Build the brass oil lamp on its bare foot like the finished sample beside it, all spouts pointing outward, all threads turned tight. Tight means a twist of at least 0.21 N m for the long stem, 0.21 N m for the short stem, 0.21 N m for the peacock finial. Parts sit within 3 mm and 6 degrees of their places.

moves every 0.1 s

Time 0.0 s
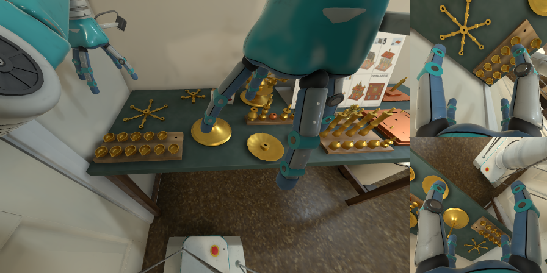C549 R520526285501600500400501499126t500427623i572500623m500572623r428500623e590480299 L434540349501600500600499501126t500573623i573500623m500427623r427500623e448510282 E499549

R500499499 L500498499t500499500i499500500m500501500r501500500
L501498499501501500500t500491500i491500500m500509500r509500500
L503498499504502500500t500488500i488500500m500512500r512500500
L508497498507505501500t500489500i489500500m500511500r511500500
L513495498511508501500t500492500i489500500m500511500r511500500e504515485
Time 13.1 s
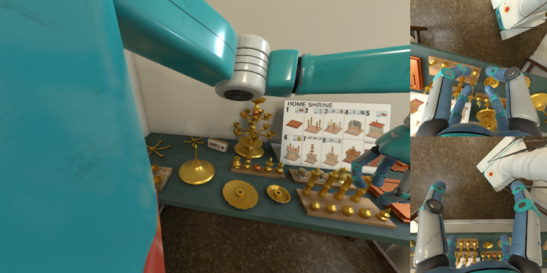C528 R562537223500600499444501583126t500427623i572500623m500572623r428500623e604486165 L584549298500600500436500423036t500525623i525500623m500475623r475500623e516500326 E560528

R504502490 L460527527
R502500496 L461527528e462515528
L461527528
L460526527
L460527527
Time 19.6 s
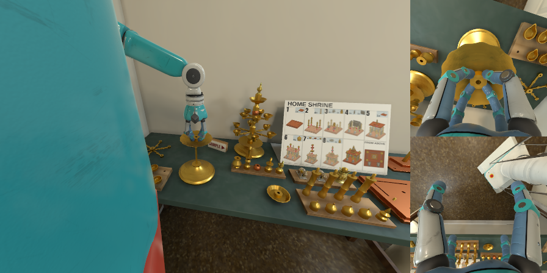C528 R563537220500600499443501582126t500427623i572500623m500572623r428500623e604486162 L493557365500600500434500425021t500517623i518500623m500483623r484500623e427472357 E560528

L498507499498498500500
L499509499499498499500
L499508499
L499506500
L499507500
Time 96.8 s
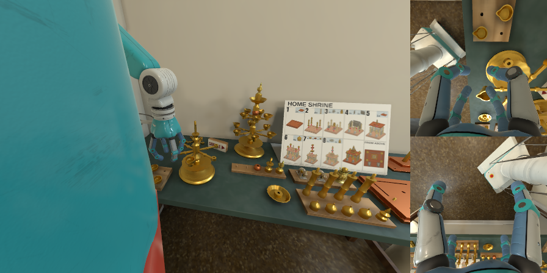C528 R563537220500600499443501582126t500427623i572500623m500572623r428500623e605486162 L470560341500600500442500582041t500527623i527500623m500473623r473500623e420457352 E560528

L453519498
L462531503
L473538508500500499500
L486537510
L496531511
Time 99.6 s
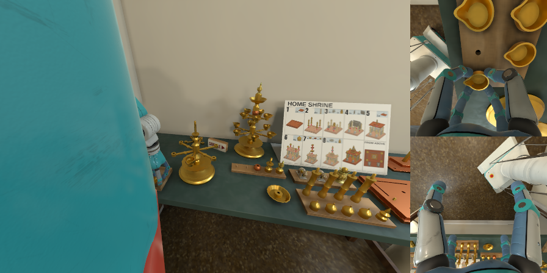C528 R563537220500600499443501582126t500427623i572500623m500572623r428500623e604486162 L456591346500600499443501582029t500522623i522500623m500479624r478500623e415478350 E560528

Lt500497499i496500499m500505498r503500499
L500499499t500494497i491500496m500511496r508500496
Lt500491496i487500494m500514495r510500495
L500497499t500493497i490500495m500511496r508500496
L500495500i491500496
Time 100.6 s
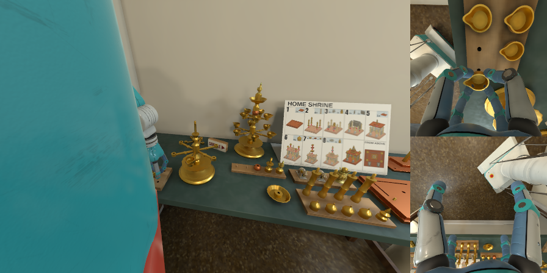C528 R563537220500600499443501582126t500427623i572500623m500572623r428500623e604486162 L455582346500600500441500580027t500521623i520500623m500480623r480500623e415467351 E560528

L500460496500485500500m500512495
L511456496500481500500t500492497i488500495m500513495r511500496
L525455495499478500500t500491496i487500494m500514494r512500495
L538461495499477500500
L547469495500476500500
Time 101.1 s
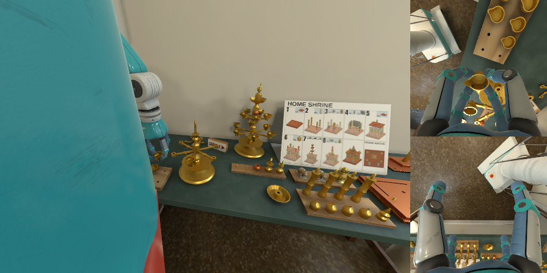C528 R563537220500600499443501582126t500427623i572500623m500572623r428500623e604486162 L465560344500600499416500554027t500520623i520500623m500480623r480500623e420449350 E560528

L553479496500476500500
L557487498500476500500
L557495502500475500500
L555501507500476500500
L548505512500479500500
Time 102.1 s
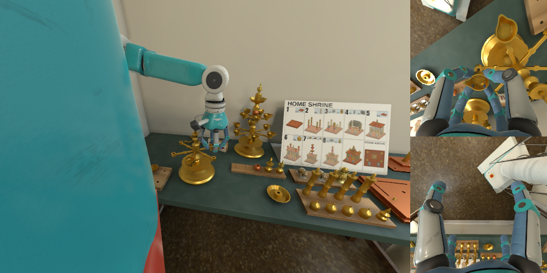C528 R563537220500600499443501582126t500427623i572500623m500572623r428500623e604486162 L509557350500600499400500491027t500520623i520500623m500480623r480500623e438488358 E560528

L499499500
hold
hold
L500501500
L500504500
L500508500501501500500
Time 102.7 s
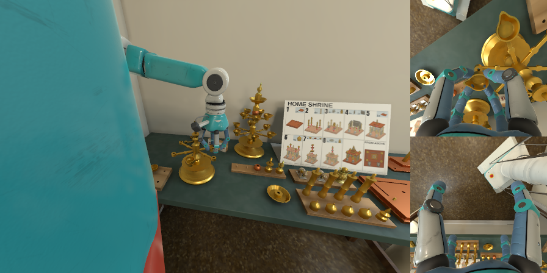C528 R563537220500600499443501582126t500427623i572500623m500572623r428500623e604486162 L509559351500600499400500492027t500520623i520500623m500480623r480500623e438489358 E560528

L500510499
L500509499
L499507500
L499506500
L500506500
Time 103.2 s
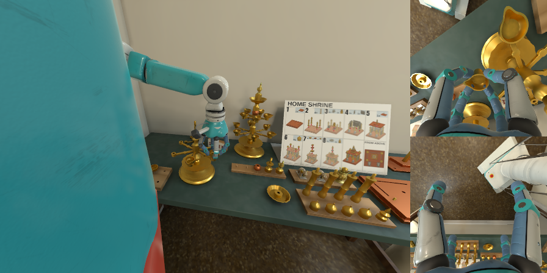C528 R563537220500600499443501582126t500427623i572500623m500572623r428500623e604486162 L509565351500600500400500492027t500520623i520500623m500480623r480500623e439492357 E560528

L500505500
L499503500
hold
hold
Lt500494498i491500496m500510496r509500496
L500499499500499501500t500498499i497500499m500504499r503500499
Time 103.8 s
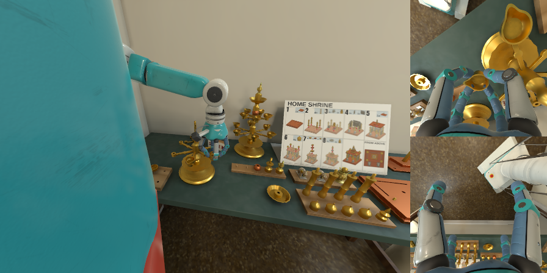C528 R563537220500600499443501582126t500427623i572500623m500572623r428500623e604486162 L509566351500600500400500492027t500520623i520500623m500480623r480500623e439493357 E560528

Lt500501500i501500500m500499500r499500500
L500499500500501500500t500502500i502500500m500498500r498500500
L499499500t500503500i503500500m500497500r497500500
L499498500t500504500i504500500m500496500r496500500
L500496499t500504500i505500500m500494500r495500500
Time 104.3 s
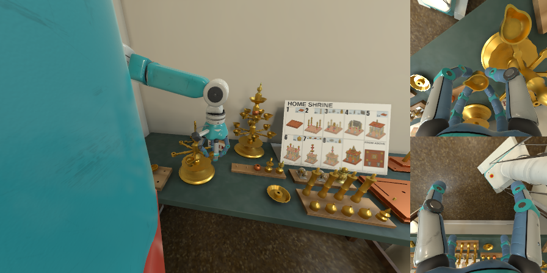C528 R563537220500600499443501582126t500427623i572500623m500572623r428500623e604486162 L509566351500600500400499493034t500524623i524500623m500477623r477500623e439493357 E560528

L500493499t500503500
L501487498t500502500m500497500
L503482495
L500482486500498500500
L492483479500496500500
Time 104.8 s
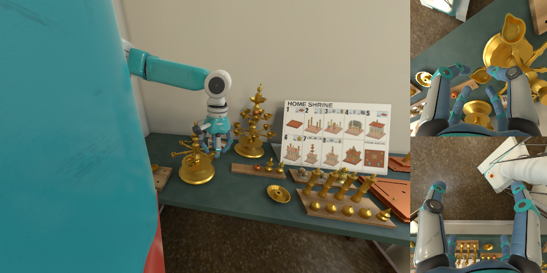C528 R563537220500600499443501582126t500427623i572500623m500572623r428500623e604486162 L510559348500600500400500491041t500527623i527500623m500473623r473500623e439491357 E560528

L476485483500494500500
L460488491500492500500
L449491500499490500500
L445494506499490500500
L444497511500490500500
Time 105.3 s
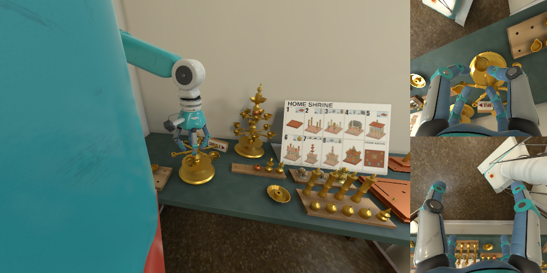C528 R563537220500600499443501582126t500427623i572500623m500572623r428500623e605486162 L491554344500600499403500478041t500527623i528500623m500473623r473500623e423471355 E560528

L445500515500490500500
L447505519500490500500
L449510523500490500500
L452518524500490499500
L457525524500490499500
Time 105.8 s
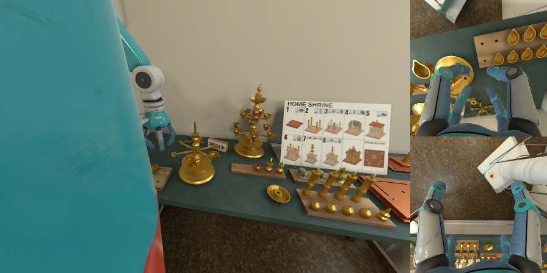C528 R563537220500600499443501582126t500427623i572500623m500572623r428500623e604486162 L459559355500600499410500457041t500527623i528500623m500473623r473500623e422444349 E560528

L466533520500490500500
L475538516500491500500
L485537510500493500500
L492532505500495500500
L497522502501497500500
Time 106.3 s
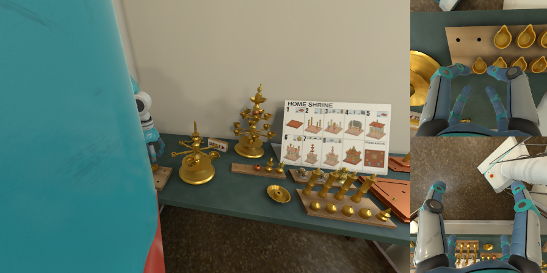C528 R563537220500600499443501582126t500427623i572500623m500572623r428500623e605486162 L448577362501600499417500445041t500527623i528500623m500473623r473500623e415461350 E560528

L499512501
L500505500
hold
hold
hold
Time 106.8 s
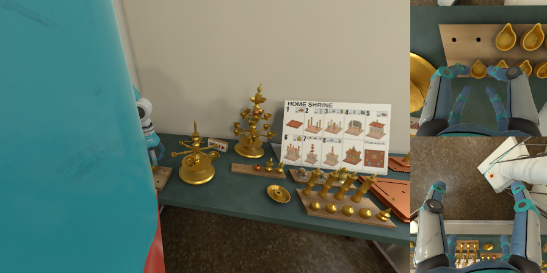C528 R563537220500600499443501582126t500427623i572500623m500572623r428500623e604486162 L447583363501600500418500443041t500527623i528500623m500473623r473500623e413466350 E560528

L500503500
L500509500e502510502
L500515500e500517501
L500518500
L498515499
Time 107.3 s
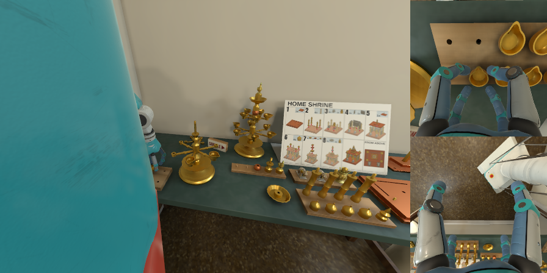C528 R563537220500600499443501582126t500427623i572500623m500572623r428500623e604486162 L447590363501600499418500443041t500527623i528500623m500473623r473500623e413472350 E560528

L500507500
L500503499
hold
hold
Lt500496500i497500500m500504500r503500500
Li496500500m500505500r504500500
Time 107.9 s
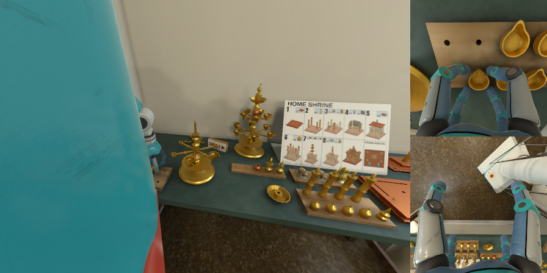C528 R563537220500600499443501582126t500427623i572500623m500572623r428500623e604486162 L448591363501600500418500443038t500526623i527500623m500474623r474500623e413475349 E560528

Lt500496500i496500500m500505500r504500500
Lt500496500i496500500m500505500r504500500
Lt500496500i496500500m500505500r504500500
Lt500496500i496500500m500505500r504500500
Lt500501500i496500500m500501499r505500500
Lt500499500i499500500m500503499r501500500
Lt500495498i494500498m500508497r506500498
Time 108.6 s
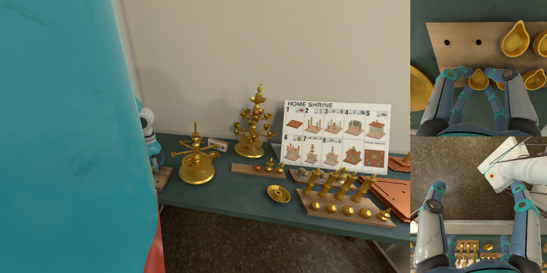C528 R563537220500600499443501582126t500427623i572500623m500572623r428500623e604486162 L448591363501600500418500443030t500522623i522500623m500479624r478500624e413475349 E560528

Lt500491496i490500495m500513495r510500495
Lt500490496i487500494m500515494r514500494
L500496500r513500494
L500492500m500514494
L500483500500501500500
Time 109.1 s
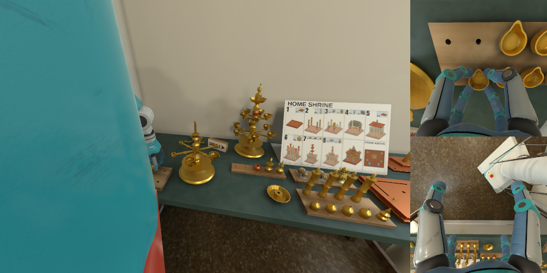C528 R563537220500600499443501582126t500427623i572500623m500572623r428500623e605486162 L447589363501600500418500443027t500520623i520500623m500480623r480500623e413473349 E560528

L500473499500504500500
L502462497500515500500
L504454494500527500500
L510452487500534500500
L518455482499537500500
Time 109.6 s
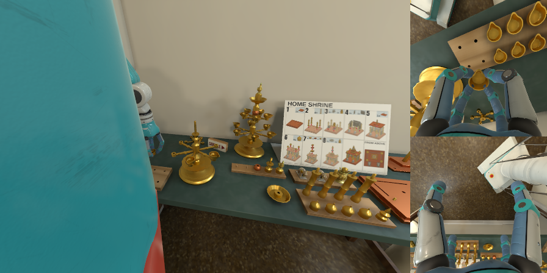C528 R563537220500600499443501582126t500427623i572500623m500572623r428500623e604486162 L451567359501600500401501483027t500520623i520500623m500480623r480500623e419451350 E560528

L529465484499537500500
L537476488500534500500
L537486496500530500500
L533493503500524500500
L523496506500515500500
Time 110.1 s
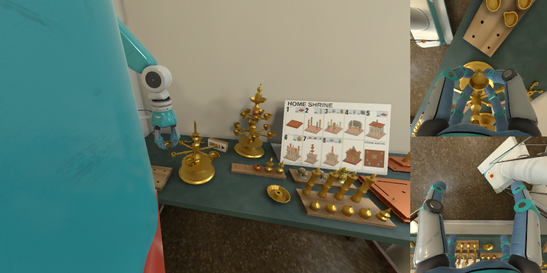C528 R563537220500600499443501582126t500427623i572500623m500572623r428500623e604486162 L469558356500600499408501538027t500520623i520500623m500480623r480500623e420449350 E560528

L514498505500507500500
L506499502500503500500
hold
hold
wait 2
L500501499
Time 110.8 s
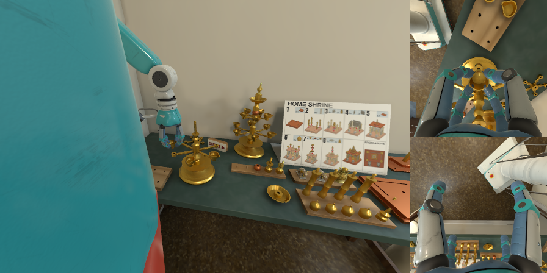C528 R563537220500600499443501582126t500427623i572500623m500572623r428500623e604486162 L472558357500600499409500542027t500520623i520500623m500480623r480500623e420453351 E560528

L500504500
L499508500500499500500
L499510500
L499509499
L500507500
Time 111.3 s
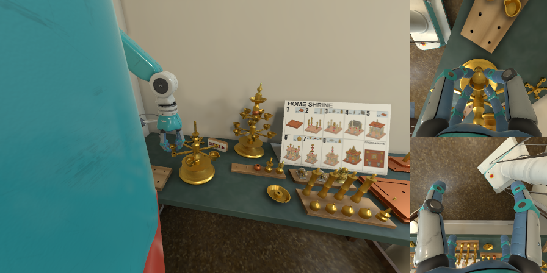C528 R563537220500600499443501582126t500427623i572500623m500572623r428500623e604486162 L472562357500600499409500542027t500520623i520500623m500480623r480500623e419458352 E560528

L500507500
L499506500
L499505499
L499503499
hold
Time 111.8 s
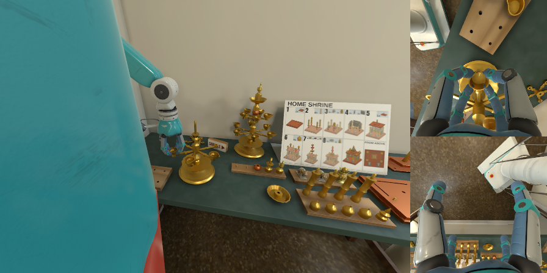C528 R563537220500600499443501582126t500427623i572500623m500572623r428500623e604486162 L472566357500600499409500542027t500520623i520500623m500480623r480500623e418463352 E560528

hold
L500499500
hold
Lt500493497i491501496m500510496r509501496
L500499500500499500500t500498499i497500499m500504499r503500499
Lt500501500i501500500m500499500r499500500
Lt500502500i502500500m500498500r498500500
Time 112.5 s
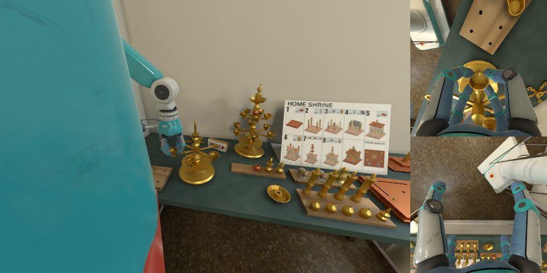C528 R563537220500600499443501582126t500427623i572500623m500572623r428500623e604486162 L472566357500600499409500541029t500522623i522500623m500479624r478500623e418463352 E560528

Lt500503500i503500500m500497500r497500500
L499498499500501499500t500504500i504500500m500496500r496500500
Lt500505500i505500500m500494500r495500500
L499496500500500500500
L499493500t500502500
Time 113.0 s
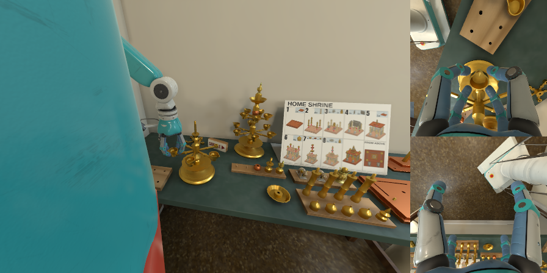C528 R563537220500600499443501582126t500427623i572500623m500572623r428500623e604486162 L472565357501600499409501541040t500527623i526500623m500474624r474500623e418462352 E560528

L495485498500501500500
L487479495500503500500
L473482492500508500500
L459490488500514500500
L452506489500517500500
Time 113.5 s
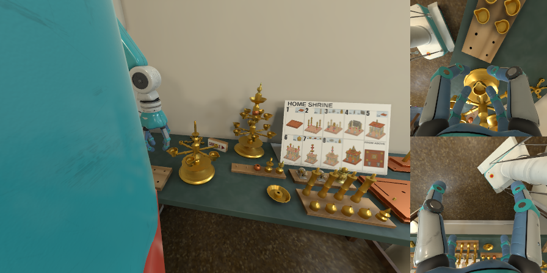C528 R563537220500600499443501582126t500427623i572500623m500572623r428500623e604486162 L460558354501600500415501552042t500528623i527500623m500472624r473500623e422442349 E560528

L452521491500518500500
L456533494500519500500
L461538495500518500500
L468537497500516500500
L476532498500513500500
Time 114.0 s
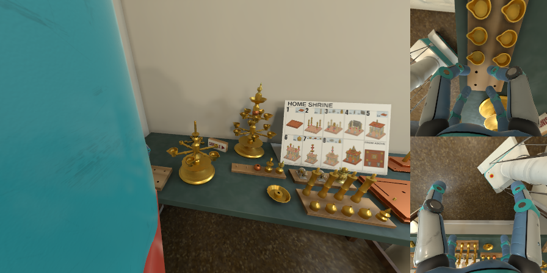C528 R563537220500600499443501582126t500427623i572500623m500572623r428500623e605486162 L437577350501600499439501579042t500528623i527500623m500472624r473500623e417452349 E560528

L485522499500508501500
L491512500500504501500
L496504500501501500500
L499500500
hold
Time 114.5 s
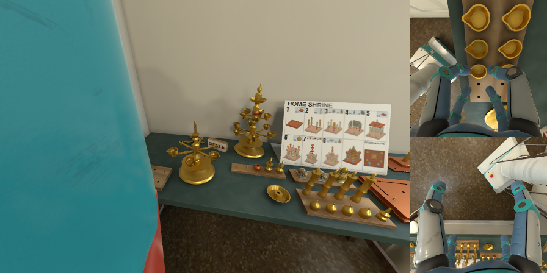C528 R563537220500600499443501582126t500427623i572500623m500572623r428500623e605486162 L433583350500600500443500582042t500528623i527500623m500472624r473500623e413459349 E560528

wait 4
L501499500
hold
hold
hold
L499504500
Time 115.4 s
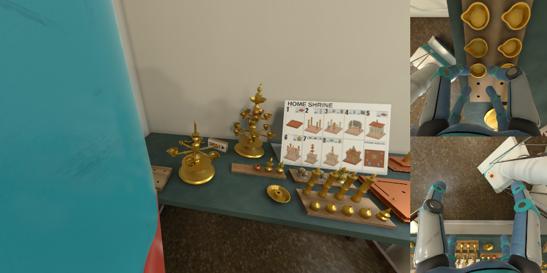C528 R563537220500600499443501582126t500427623i572500623m500572623r428500623e604486162 L434583350500600500443500582042t500528623i527500623m500472624r473500623e413459349 E560528

L499510500
L499515500
L499518500
L500515499
L500508499
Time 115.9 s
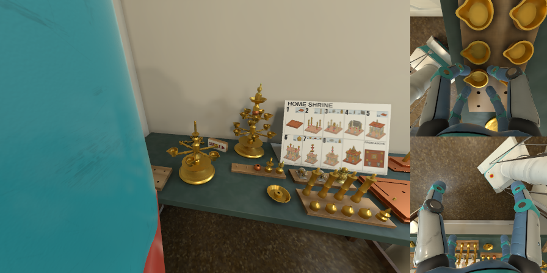C528 R563537220500600499443501582126t500427623i572500623m500572623r428500623e605486162 L434591350501600500443501582042t500528623i527500623m500472624r473500623e411468348 E560528

L499502500
L500500500
hold
hold
Lt500496500i497500500m500505499r504500500
Lt500495500i496500500m500506499r505500500
